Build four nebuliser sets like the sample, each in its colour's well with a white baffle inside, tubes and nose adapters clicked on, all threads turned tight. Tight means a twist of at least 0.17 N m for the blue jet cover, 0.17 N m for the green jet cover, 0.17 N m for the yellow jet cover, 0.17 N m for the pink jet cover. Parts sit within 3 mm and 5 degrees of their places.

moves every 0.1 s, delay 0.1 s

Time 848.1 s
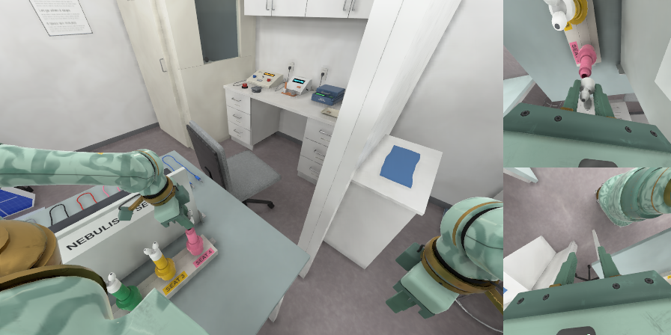C540 R570603279500600500413500450040e623531234 L456614329525596509465500594025e379539299 E530540

L499510493
L499510497
hold
hold
L500502500
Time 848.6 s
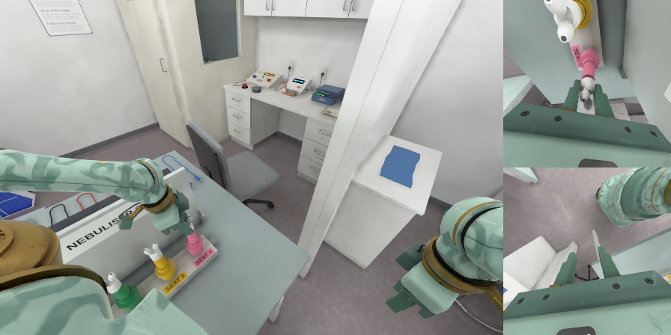C540 R570603279500600500413500450040e623531234 L456618326525596509464500593025e379539299 E530540

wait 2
L500506500
L500511500
L500514500
L500516500499500500500
L501514500
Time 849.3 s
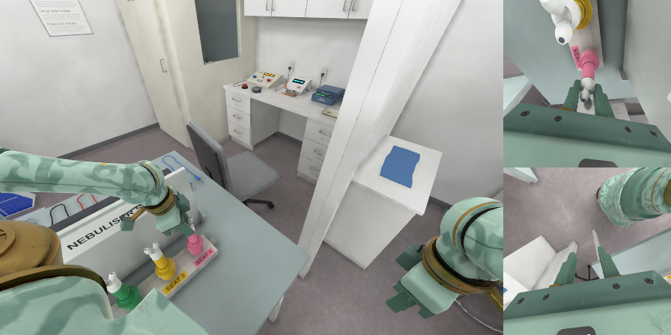C540 R570603279500600500413500450040e623531234 L456620327525596510464500593025e379539300 E530540

hold
L500508500
L499503500
L499499500
L498495499
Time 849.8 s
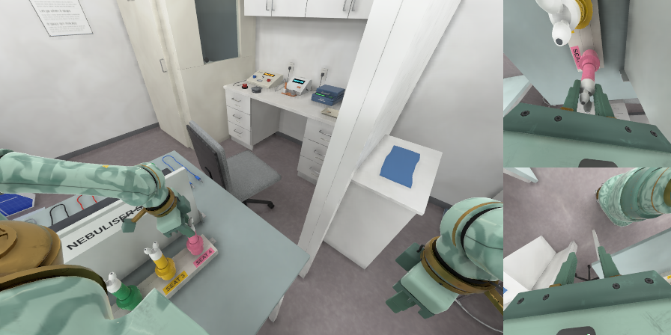C540 R570603279500600500413500450040e623531234 L456621327526596510464500593025e379540300 E530540

L498493499
hold
L500497499
hold
hold
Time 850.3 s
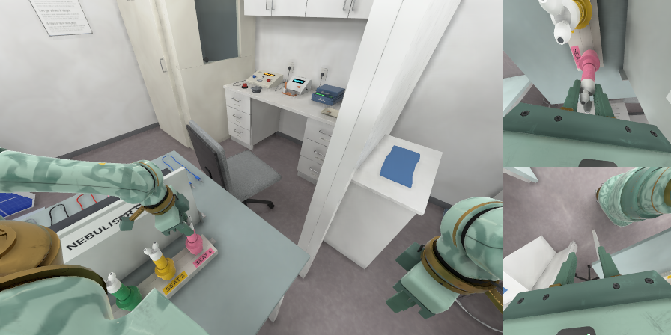C540 R570603279500600500413500450040e623530234 L456619326525596510464500593025e379539299 E530540

hold
hold
L499503499
L498505498
L498505498
L498502498499500501517
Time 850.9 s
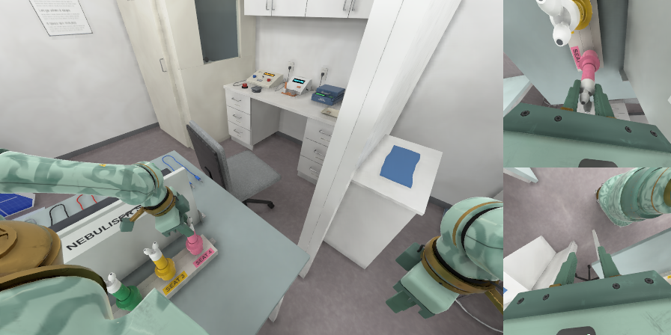C540 R570603279500600500413500450040e623531233 L456620326526596510464500593025e379539299 E530540

L499501499
hold
L500500500500500500500
hold
hold
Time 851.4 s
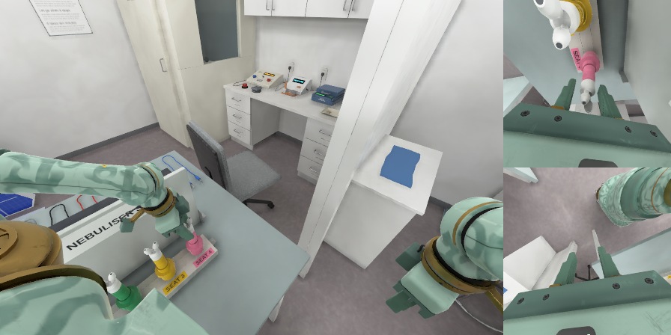C540 R570603279500600500413500450040e623531234 L455621326525596509464501593042e379539299 E530540

hold
hold
L500489500e497501495
L501477500
L503463500
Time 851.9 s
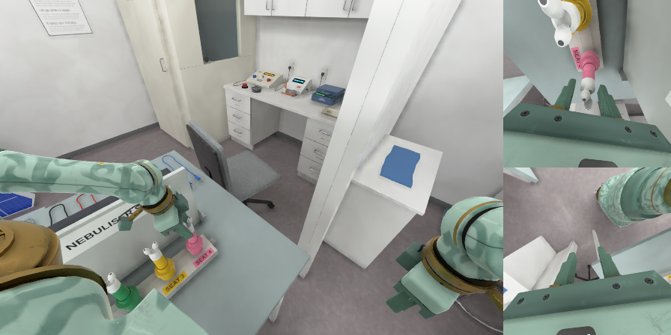C540 R570602279500600500413500450040e623530233 L455617326525596509464501593042e379538298 E530540

L508456502499499501500
L522465506498497504500
L536479510497495507500
L547491514496494509500e551516566
L552497515495493510500e560512565
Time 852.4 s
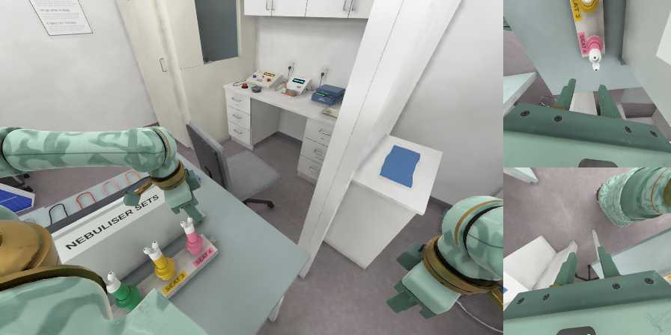C540 R570602279500600500413500450040e623530234 L466601329518598507459501591042e383540306 E530540

L553499515496493510500e567508557
L550501513496493509500e567504545
L541499510496494507500e555499531
L528499507497496505500e538498518
L514499503
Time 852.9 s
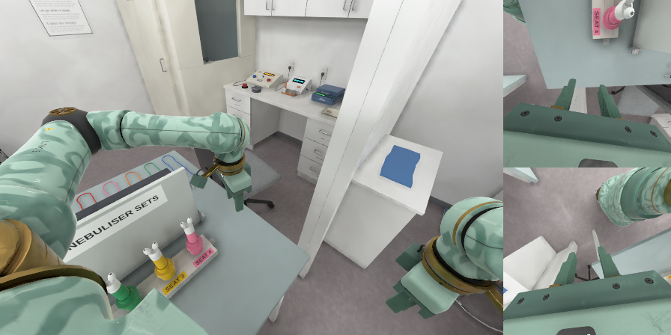C540 R570603279500600500413500450040e622530233 L489602336501600500449500586042e415544332 E530540

hold
hold
L500500500500500500500
hold
hold
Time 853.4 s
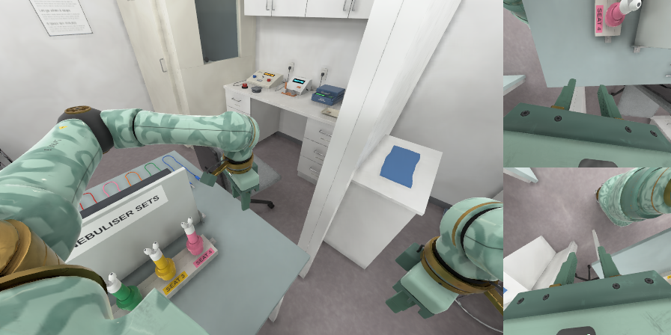C540 R570603279500600500413500450040e623531234 L492602337500600499448500585042e420544335 E530540

hold
hold
hold
hold
hold
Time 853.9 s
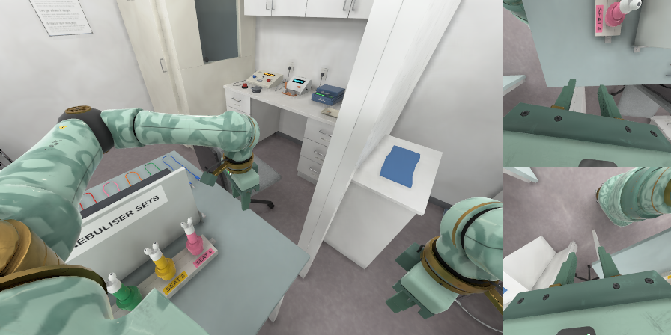C540 R570603279500600500413500450040e623531234 L492602337500600500448500585042e420544335 E530540

hold
hold
hold
hold
hold
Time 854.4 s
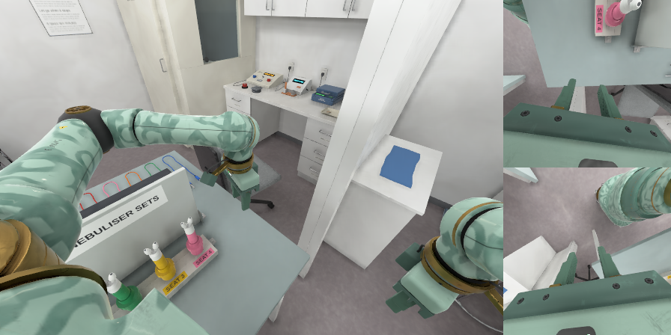C540 R570603279500600500413500450040e623531234 L492602337500600500448500585042e420544335 E530540

done
